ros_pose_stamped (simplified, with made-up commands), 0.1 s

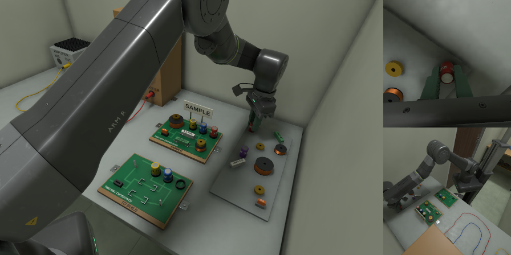R 732 196 835, 0 0 -100, 31 95 0, 20. Base. Camera 243 -175 1310, 40 64 -66, 87 -50 5
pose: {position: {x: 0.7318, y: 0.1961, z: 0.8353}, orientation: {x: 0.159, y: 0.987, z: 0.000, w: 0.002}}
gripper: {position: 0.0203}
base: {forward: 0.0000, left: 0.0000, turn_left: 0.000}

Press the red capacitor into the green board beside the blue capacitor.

pose: {position: {x: 0.7311, y: 0.1964, z: 0.8583}, orientation: {x: 0.159, y: 0.987, z: 0.000, w: 0.002}}
gripper: {position: 0.0004}
base: {forward: 0.0001, left: -0.0001, turn_left: 0.000}
